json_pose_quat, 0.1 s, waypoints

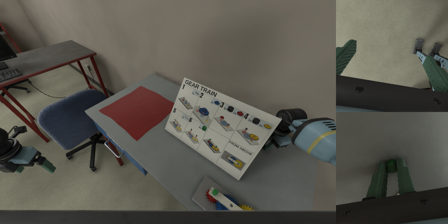R 490 -482 815, -1 1 -100, -98 -20 1, 17. L 334 494 909, -1 0 -100, 0 -100 0, 110. Base. Head 0 45. Camera 117 0 1428, 71 0 -71, 0 -100 0
{"right": {"position": [0.490, -0.482, 0.815], "rotation": [0.000, -0.773, 0.634, 0.004], "gripper": 0.017}, "left": {"position": [0.334, 0.494, 0.909], "rotation": [0.002, -1.000, 0.000, 0.003], "gripper": 0.110}, "base": [0.000, 0.000, 0.000], "head": [0.001, 0.786]}

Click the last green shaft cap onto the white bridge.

{"right": {"position": [0.482, -0.494, 0.863], "rotation": [-0.002, -0.774, 0.633, 0.001], "gripper": 0.000}, "left": {"rotation": [0.000, -1.000, 0.000, 0.000]}, "base": [0.000, -0.001, 0.001], "head": [0.005, 0.786]}
